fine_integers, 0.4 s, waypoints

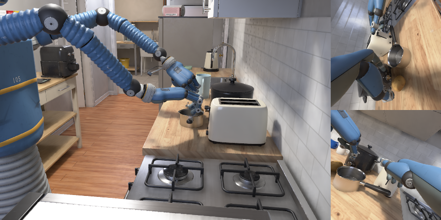R 944 101 109, 48 18 -86, 84 19 51, 0, tips 106 152 127, 40 114 160, 9 118 169, -23 110 161. L 954 412 124, 46 34 -82, -59 81 0, 63, tips 26 -14 198, 27 -136 200, 11 -70 120, -19 -65 107. Camera 998 -1196 563, -12 94 -31, 99 12 0
94427,10117,10949,17141,21922,6641,0,10574,15199,12688,4046,11411,15982,858,11842,16902,-2311,11048,16059,95407,41234,12404,-7958,24257,2504,6326,2624,-1372,19814,2677,-13550,19996,1061,-7026,11991,-1877,-6477,10664

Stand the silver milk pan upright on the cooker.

94168,17966,9002,17255,21742,6506,0,10605,15184,12690,4067,11483,15907,855,11839,16909,-2313,11045,16065,95416,41234,12432,-7956,24260,2501,6344,2628,-1357,19812,2655,-13646,19992,1060,-7102,11976,-1842,-6547,10667
